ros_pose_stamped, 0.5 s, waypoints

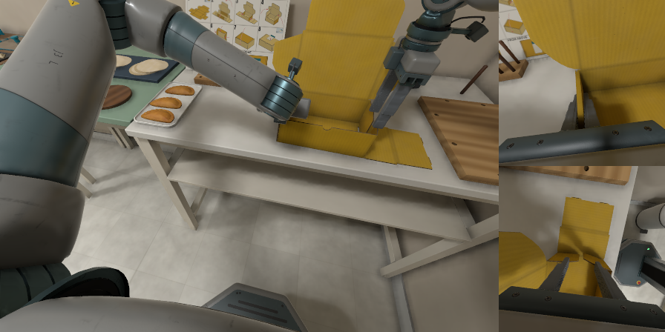R 633 -217 92, 0 0 -100, -100 3 0, 62. L 690 27 28, 78 -4 -63, -5 -100 0, 9. Base. Camera 126 16 410, 62 15 -77, 23 -97 0
right_pose: {position: {x: 0.6329, y: -0.2168, z: 0.0921}, orientation: {x: -0.697, y: 0.717, z: 0.001, w: 0.001}}
right_gripper: {position: 0.0624}
left_pose: {position: {x: 0.6898, y: 0.0265, z: 0.0285}, orientation: {x: 0.902, y: -0.020, z: 0.431, w: 0.012}}
left_gripper: {position: 0.0095}
base: {forward: 0.0000, left: 0.0000, turn_left: 0.000}

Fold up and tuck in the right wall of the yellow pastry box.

right_pose: {position: {x: 0.6241, y: -0.2874, z: 0.1182}, orientation: {x: -0.867, y: 0.499, z: 0.001, w: 0.002}}
right_gripper: {position: 0.0234}
left_pose: {position: {x: 0.6936, y: 0.0298, z: 0.0161}, orientation: {x: 0.891, y: -0.021, z: 0.454, w: 0.010}}
left_gripper: {position: 0.0088}
base: {forward: 0.0000, left: 0.0001, turn_left: 0.000}
